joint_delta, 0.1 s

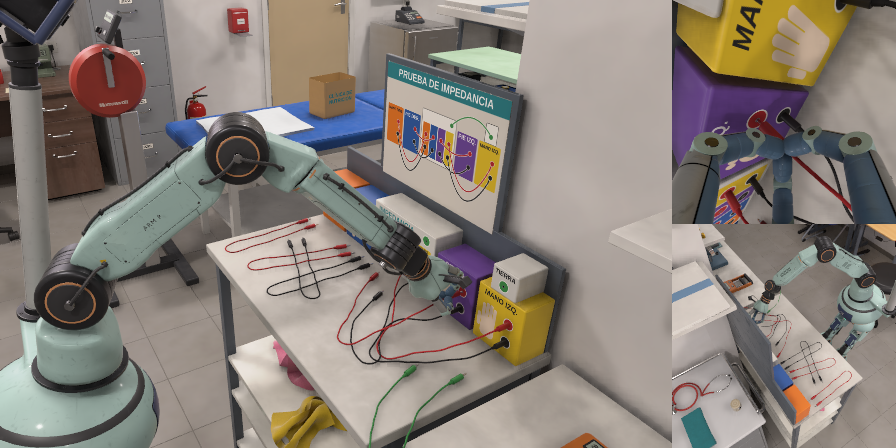R joints 20 37 87 69 21 104, 676 -172 945, 66 8 -74, -75 9 -66, 2, tips 0 -8 131, 8 3 133, -9 4 133. Torso joints 258. Camera -59 -963 1677, 44 77 -47, 87 -49 1

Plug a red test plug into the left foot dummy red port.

R498506489487501515498t500501500i495498496m506498496
